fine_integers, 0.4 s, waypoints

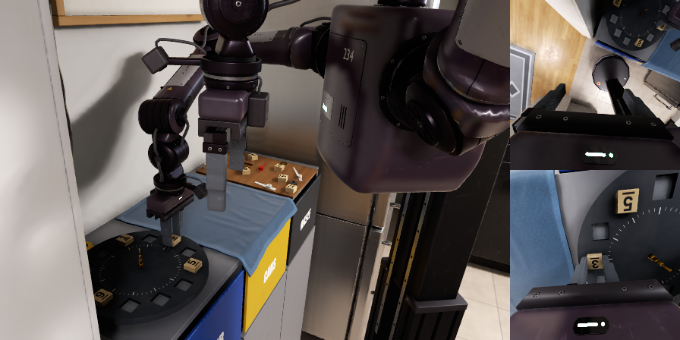R 427 -152 50, 0 0 -100, 55 84 0, 27. L 328 159 342, 0 0 -100, -28 -96 0, 110. Base. Camera 365 605 553, -14 -90 -40, -99 14 5
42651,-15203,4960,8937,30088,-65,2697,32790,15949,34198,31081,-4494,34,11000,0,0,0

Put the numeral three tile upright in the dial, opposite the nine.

42663,-15174,4770,8943,30101,-30,4196,32878,16045,34156,31108,-4511,-50,11000,-36,-28,-3
